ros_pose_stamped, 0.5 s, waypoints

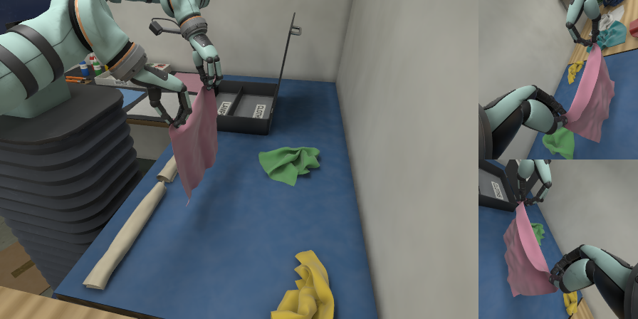R 417 -98 277, 0 0 -100, 87 50 0, 0, tips 13 37 102, 17 48 104, 3 46 104. L 419 98 278, 0 0 -100, -87 50 0, 0, tips 13 -35 103, 18 -47 105, 3 -45 104. Base. Camera 662 -528 527, -21 79 -58, 97 25 0
right_pose: {position: {x: 0.4172, y: -0.0978, z: 0.2774}, orientation: {x: 0.502, y: 0.865, z: 0.001, w: 0.002}}
right_gripper: {position: 0.0000}
right_thumb: {thumb_x: 0.0134, thumb_y: 0.0365, thumb_z: 0.1024}
right_index: {index_x: 0.0172, index_y: 0.0477, index_z: 0.1039}
right_middle: {middle_x: 0.0030, middle_y: 0.0463, middle_z: 0.1041}
left_pose: {position: {x: 0.4188, y: 0.0977, z: 0.2779}, orientation: {x: 0.499, y: -0.866, z: 0.003, w: 0.000}}
left_gripper: {position: 0.0000}
left_thumb: {thumb_x: 0.0129, thumb_y: -0.0354, thumb_z: 0.1026}
left_index: {index_x: 0.0176, index_y: -0.0467, index_z: 0.1048}
left_middle: {middle_x: 0.0032, middle_y: -0.0451, middle_z: 0.1035}
base: {forward: 0.0000, left: 0.0000, turn_left: 0.000}

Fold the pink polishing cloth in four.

right_pose: {position: {x: 0.3915, y: -0.0989, z: 0.2554}, orientation: {x: 0.502, y: 0.865, z: 0.001, w: 0.002}}
right_thumb: {thumb_x: 0.0136, thumb_y: 0.0430, thumb_z: 0.1003}
right_index: {index_x: 0.0170, index_y: 0.0424, index_z: 0.1019}
right_middle: {middle_x: 0.0033, middle_y: 0.0448, middle_z: 0.1035}
left_pose: {position: {x: 0.3928, y: 0.0984, z: 0.2550}, orientation: {x: 0.500, y: -0.866, z: -0.002, w: 0.000}}
left_thumb: {thumb_x: 0.0141, thumb_y: -0.0432, thumb_z: 0.0996}
left_index: {index_x: 0.0168, index_y: -0.0407, index_z: 0.1022}
left_middle: {middle_x: 0.0033, middle_y: -0.0449, middle_z: 0.1030}
base: {forward: -0.0001, left: 0.0000, turn_left: 0.000}
